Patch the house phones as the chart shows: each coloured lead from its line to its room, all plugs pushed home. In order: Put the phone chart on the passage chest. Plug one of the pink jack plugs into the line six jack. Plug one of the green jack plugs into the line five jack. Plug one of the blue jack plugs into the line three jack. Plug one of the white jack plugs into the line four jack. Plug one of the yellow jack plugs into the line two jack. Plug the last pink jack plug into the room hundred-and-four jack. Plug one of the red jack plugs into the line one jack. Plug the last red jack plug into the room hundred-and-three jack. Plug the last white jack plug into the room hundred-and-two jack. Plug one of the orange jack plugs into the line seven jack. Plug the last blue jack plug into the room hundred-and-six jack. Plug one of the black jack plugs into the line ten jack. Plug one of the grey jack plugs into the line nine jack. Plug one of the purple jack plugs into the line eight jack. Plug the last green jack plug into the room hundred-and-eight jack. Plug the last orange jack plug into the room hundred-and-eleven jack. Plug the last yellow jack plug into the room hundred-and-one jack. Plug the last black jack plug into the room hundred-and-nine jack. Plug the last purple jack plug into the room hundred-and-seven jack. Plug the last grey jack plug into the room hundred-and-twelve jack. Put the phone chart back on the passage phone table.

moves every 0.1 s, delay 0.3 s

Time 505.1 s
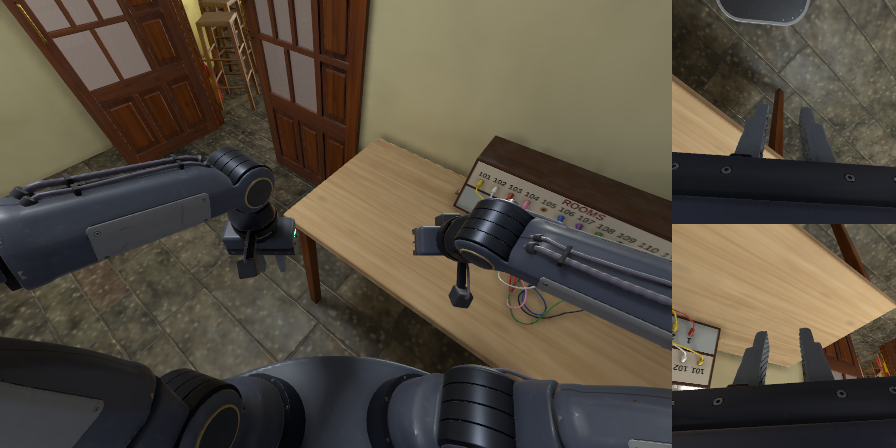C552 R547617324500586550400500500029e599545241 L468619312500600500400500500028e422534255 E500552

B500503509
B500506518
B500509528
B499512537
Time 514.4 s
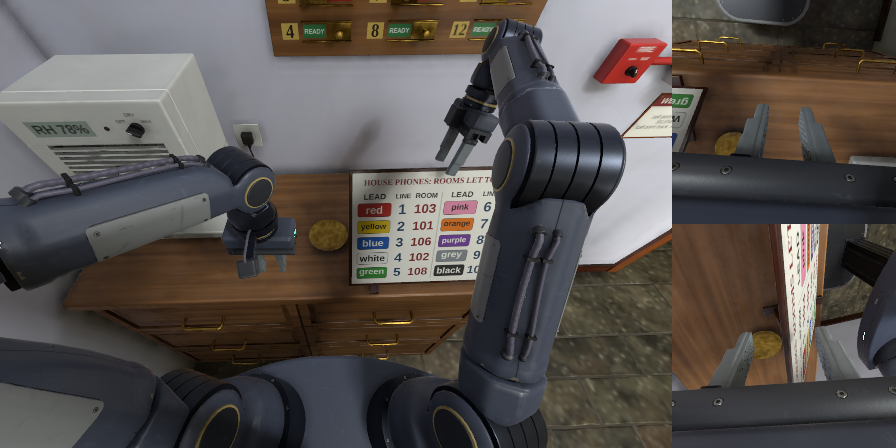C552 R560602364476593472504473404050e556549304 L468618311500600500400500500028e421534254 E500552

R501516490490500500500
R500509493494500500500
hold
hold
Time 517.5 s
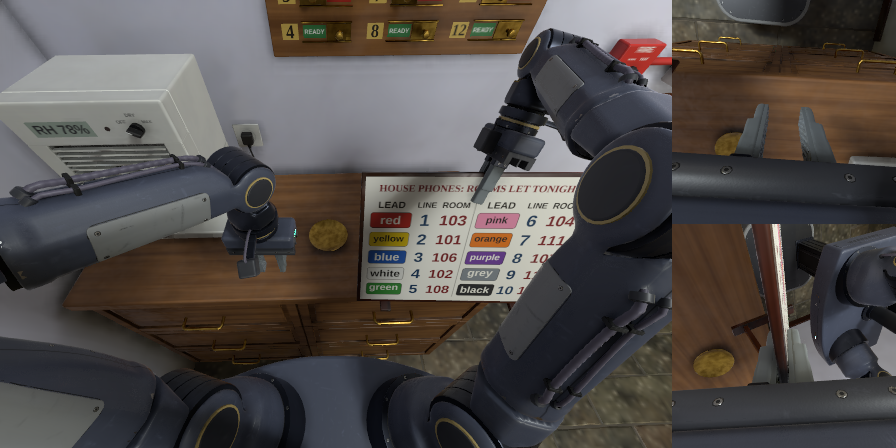C552 R564594334474589462498461408006e561535280 L468619311500600500400500500028e421534254 E500552

B499499496
B498498488
B496496479
B494494471
B492493462
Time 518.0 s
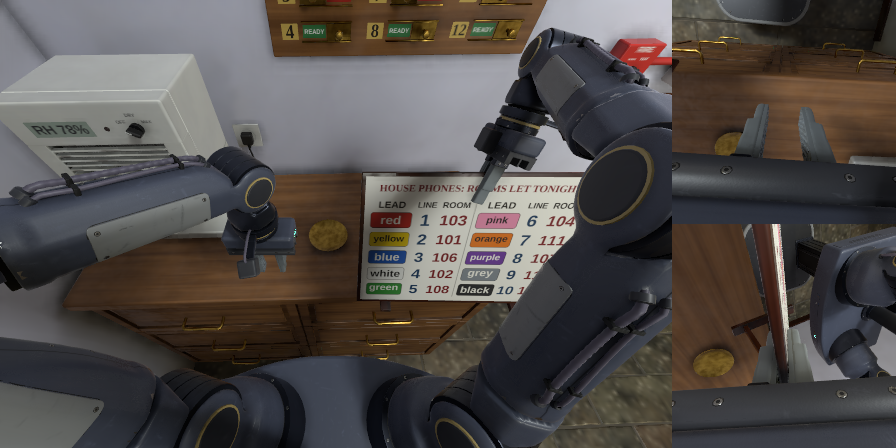C552 R564593333474589462498461408006e562535279 L468619311500600500400500500028e422534254 E500552

B490492453
B488490445
B487488439
B486487432
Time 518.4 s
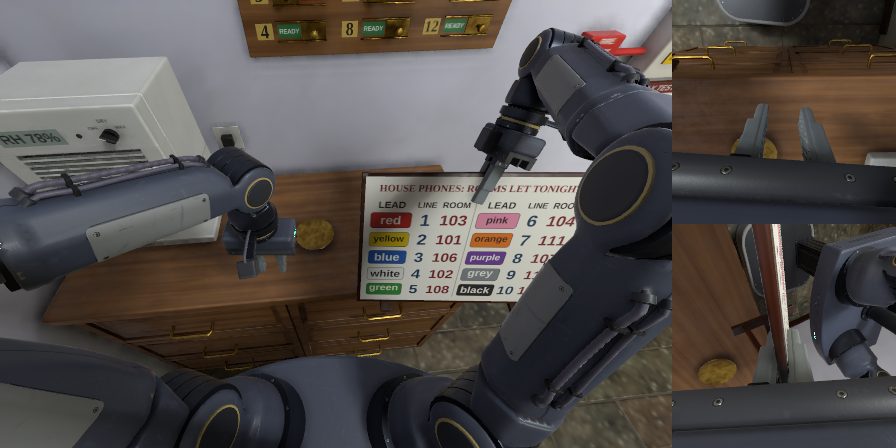C552 R564593333474589462498461408006e561535279 L468619311500600500400500500028e421534254 E500552

B484487426
B483487424
B482486419
B482485415
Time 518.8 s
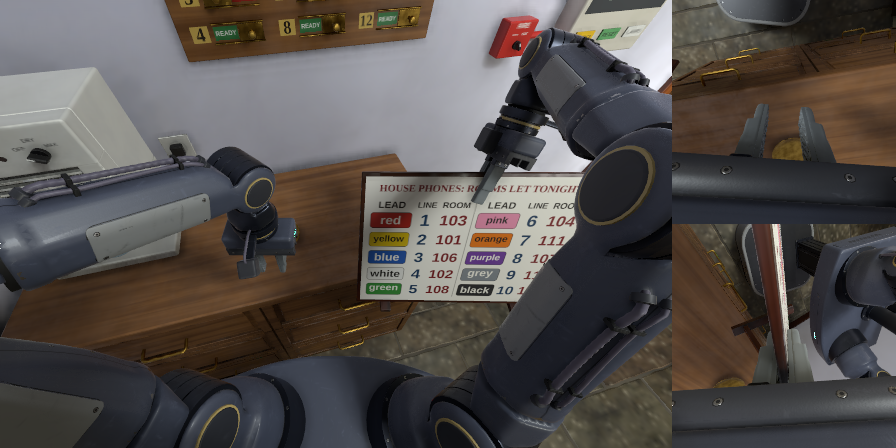C552 R564594333474589462498461408006e563535277 L468619311500600500400500500028e422534255 E500552

B482485415
B481484414
R499498499 B481484413
B481485414
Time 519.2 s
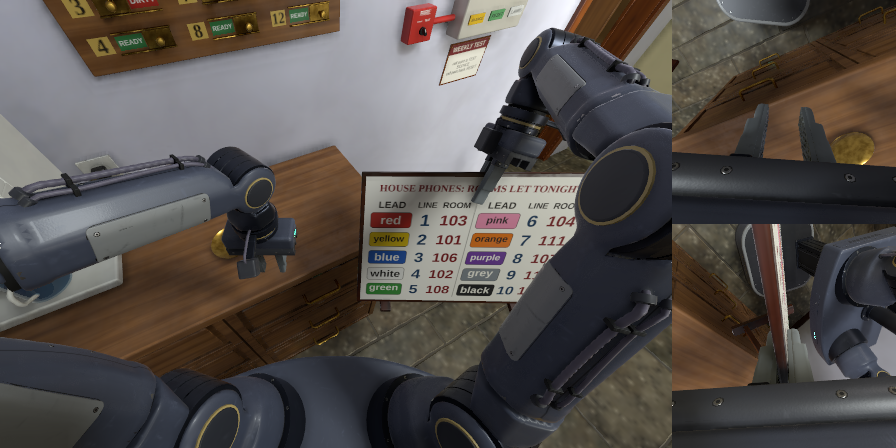C552 R564593333474589463498461408006e561535279 L468618311500600500400500500028e421534254 E500552

B482486416
B482486418
B484486422
B485487428
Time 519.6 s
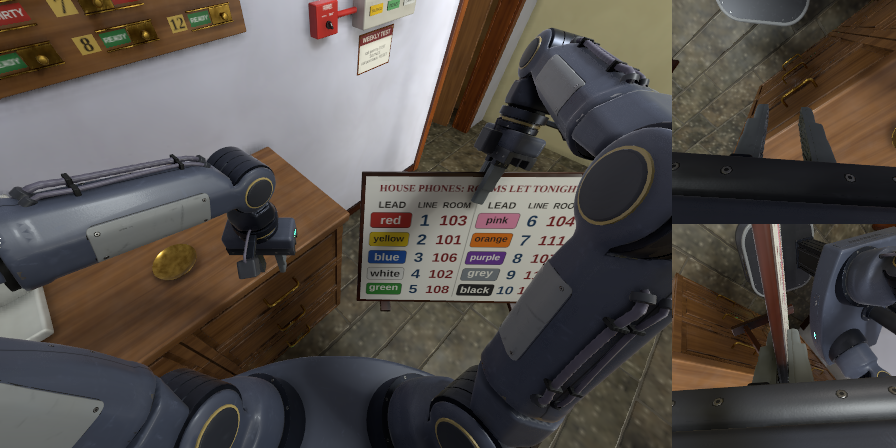C552 R564594333474589462498461408006e563535277 L468619311500600500400500500028e422534255 E500552

B486487432
B486488437
B488490445
B490492453
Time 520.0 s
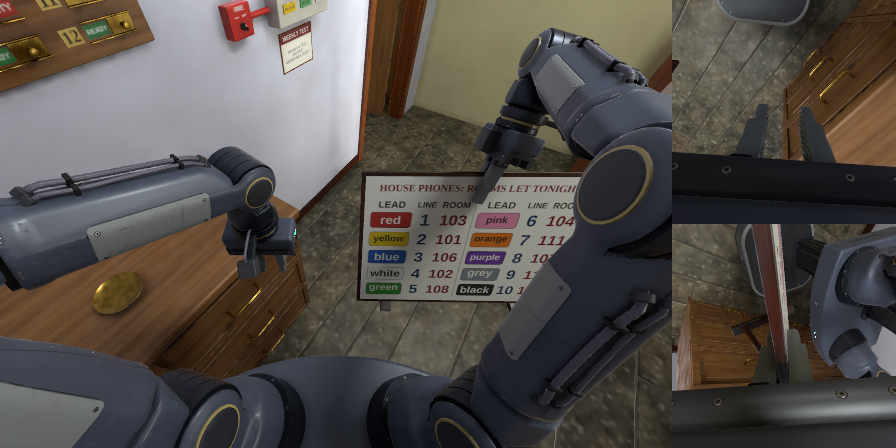C552 R564594334474589462498461408006e562535277 L468619311500600500400500500028e422534255 E500552

B492493461
B494494470
B495496478
B497498487
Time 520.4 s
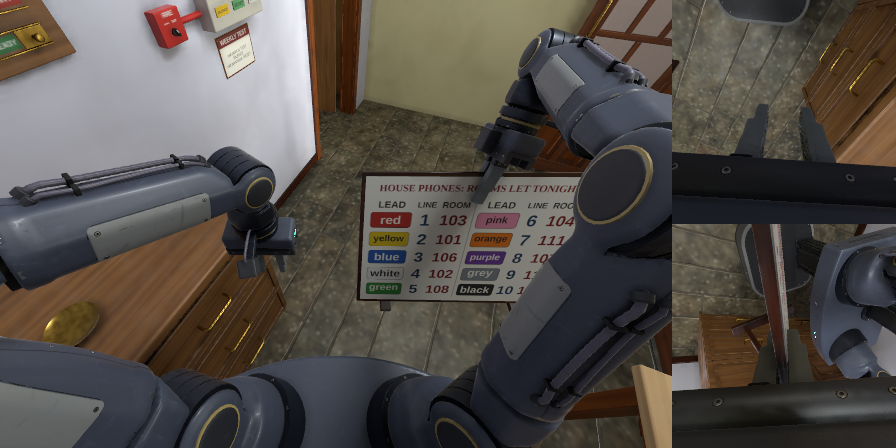C552 R564594334474589463498461408006e561535279 L468618311500600500400500500028e422534255 E500552

B499499494
B501498494
B503496487
B504493478
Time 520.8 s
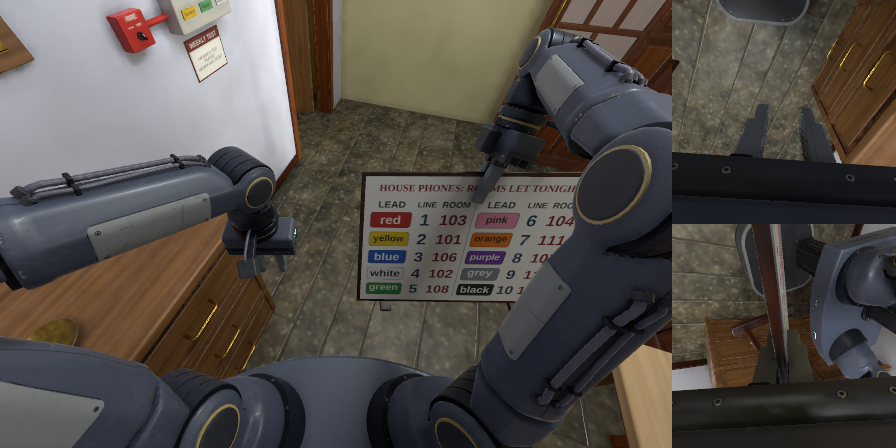C552 R564594334474589462498461408006e560535280 L468619312500600500400500500028e421534254 E500552

B505491470
B506489462
B507486454
B508484447
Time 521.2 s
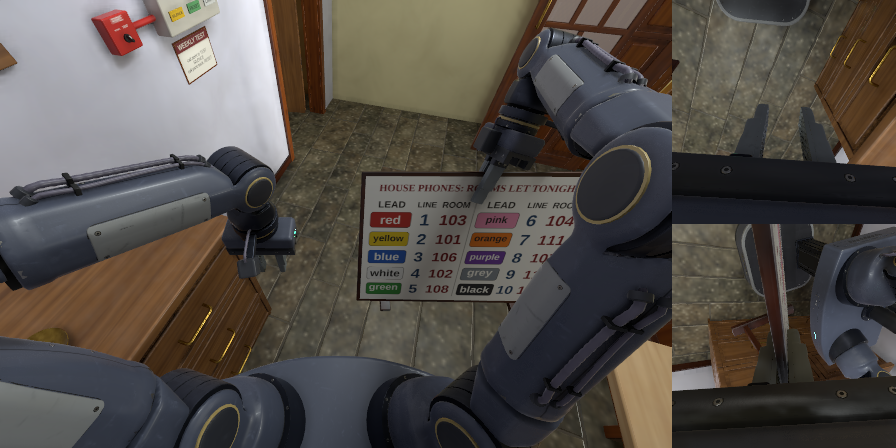C552 R564594334474589462498461408006e561535280 L468619312500600500400500500028e422533254 E500552

B510482440
B510480434
B511478428
B511477424
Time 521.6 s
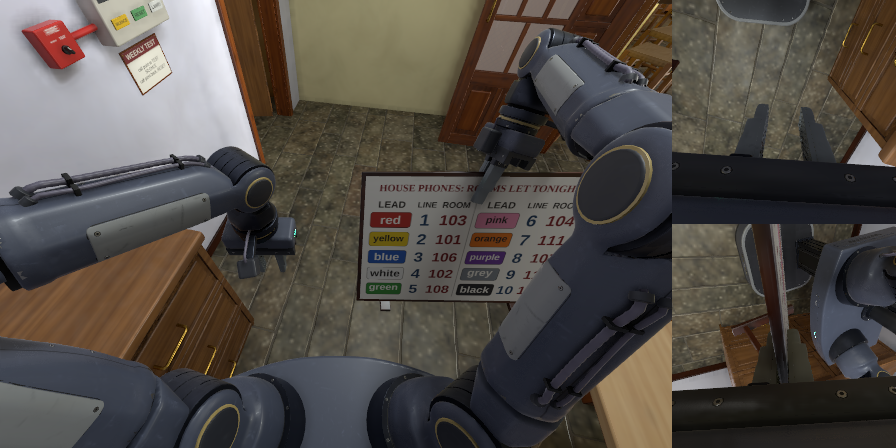C552 R564594334474589462498461408006e561535280 L468619311500600500400500500028e422534254 E500552

B512476420
B512474416
B513474414
B513473413
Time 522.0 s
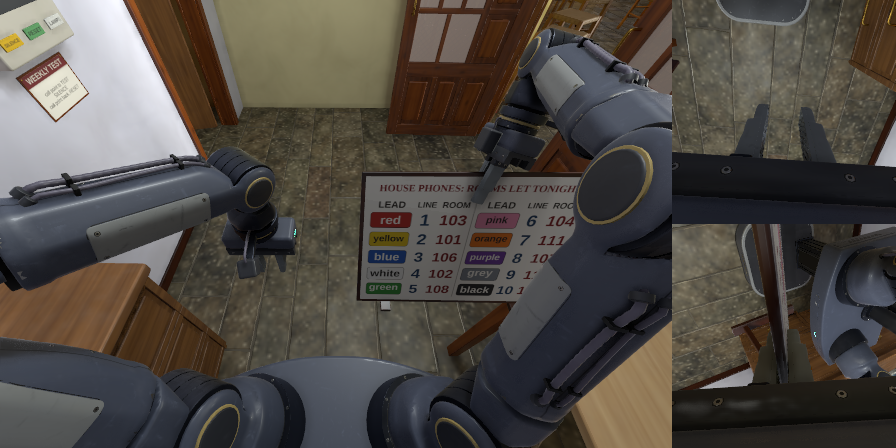C552 R564594334474589462498461408006e561535279 L468619311500600500400500500028e421534254 E500552

B513474413
B512473413
B513473412
B512474415
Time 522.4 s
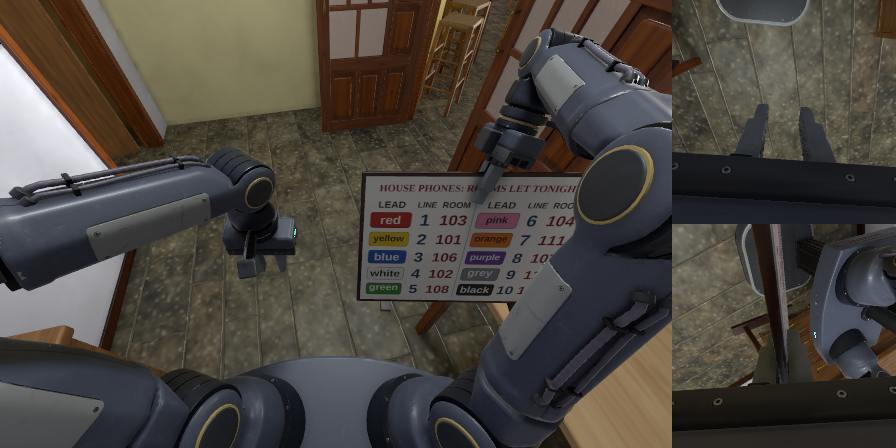C552 R564594333474589462498461408006e563535278 L468619311500600500400500500028e423534257 E500552

B512475417
B511477423
B512477425
B510480432
